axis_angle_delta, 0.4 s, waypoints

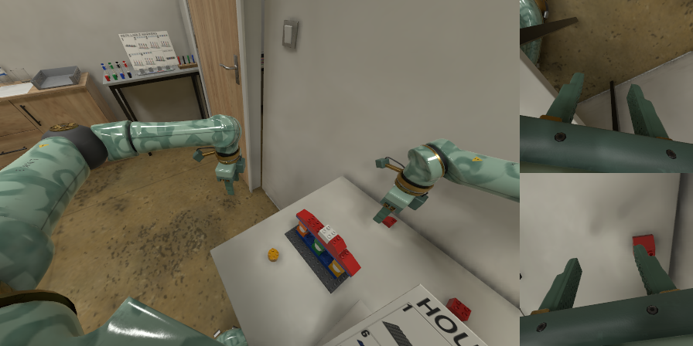R 563 -238 845, 0 0 -100, 83 -55 0, 62. L 508 236 855, 1 0 -100, 99 16 1, 52. Base. Camera 174 26 1301, 66 23 -71, 32 -95 0

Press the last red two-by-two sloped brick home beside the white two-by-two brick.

right position: 2.2 -4.4 -3.7; rotation: -0.04 -0.04 -1.00 4.7
left position: 0.0 0.0 0.0
base: 0.0 0.0 0.0
